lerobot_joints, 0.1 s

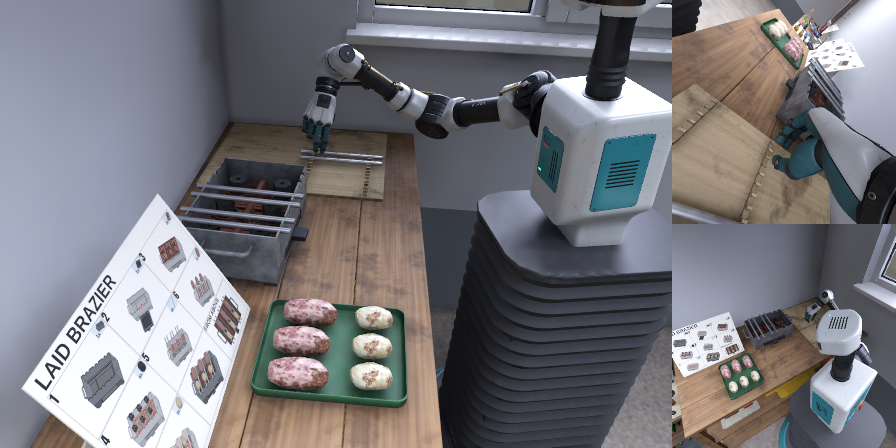R joints 43 52 85 88 -104 -68, 506 -433 919, 16 0 -99, 23 97 4, 17, tips 16 31 124, 24 63 126, 7 62 125, -10 40 66, -21 39 59. Torso joints 256. Base. Camera 638 867 1561, -12 -82 -57, -99 12 3
{"j1.pos": 42.7, "j2.pos": 51.8, "j3.pos": 85.2, "j4.pos": 87.7, "j5.pos": -103.6, "j6.pos": -67.7, "grip.pos": 18, "thumb_x.pos": 15.5, "thumb_y.pos": 31.0, "thumb_z.pos": 124.4, "index_x.pos": 24.0, "index_y.pos": 63.2, "index_z.pos": 125.7, "middle_x.pos": 6.5, "middle_y.pos": 62.5, "middle_z.pos": 125.3, "ring_x.pos": -9.9, "ring_y.pos": 40.2, "ring_z.pos": 65.8, "little_x.pos": -21.2, "little_y.pos": 39.4, "little_z.pos": 59.1, "t1.pos": 256.1, "forward.pos": 0.0, "left.pos": 0.0, "turn_left.pos": 0.0}

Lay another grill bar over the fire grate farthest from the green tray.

{"j1.pos": 35.3, "j2.pos": 59.6, "j3.pos": 82.9, "j4.pos": 93.8, "j5.pos": -99.5, "j6.pos": -74.8, "grip.pos": 18, "thumb_x.pos": 15.6, "thumb_y.pos": 30.2, "thumb_z.pos": 124.4, "index_x.pos": 23.9, "index_y.pos": 63.1, "index_z.pos": 125.6, "middle_x.pos": 6.6, "middle_y.pos": 62.4, "middle_z.pos": 125.3, "ring_x.pos": -10.0, "ring_y.pos": 40.1, "ring_z.pos": 65.8, "little_x.pos": -20.9, "little_y.pos": 39.5, "little_z.pos": 59.1, "t1.pos": 256.1, "forward.pos": -0.1, "left.pos": -0.2, "turn_left.pos": 0.0}
